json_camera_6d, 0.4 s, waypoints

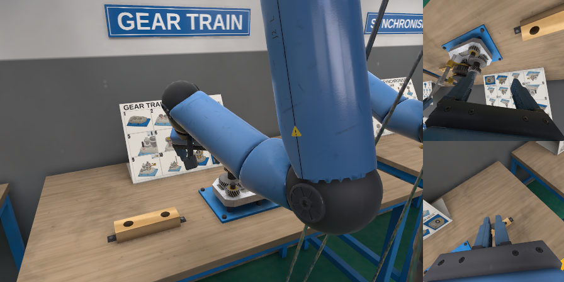R 356 -99 963, 4 49 87, 100 1 -5, 12. L -28 39 715, 13 52 84, -98 -6 19, 80. Base. Camera 493, -1 -94 -35
{"right": {"position": [0.356, -0.099, 0.963], "rotation": [0.029, -0.872, 0.489, 0.999, 0.005, -0.050], "gripper": 0.012}, "left": {"position": [-0.028, 0.039, 0.715], "rotation": [-0.145, 0.850, -0.506, -0.981, -0.057, 0.187], "gripper": 0.080}, "base": [0.000, 0.000, 0.000]}

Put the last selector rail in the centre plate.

{"right": {"position": [0.252, -0.137, 0.872], "rotation": [-0.118, -0.868, 0.482, 0.990, -0.065, 0.124], "gripper": 0.000}, "left": {"position": [-0.029, 0.039, 0.715], "rotation": [-0.145, 0.850, -0.506, -0.981, -0.057, 0.187], "gripper": 0.080}, "base": [0.000, 0.000, 0.000]}
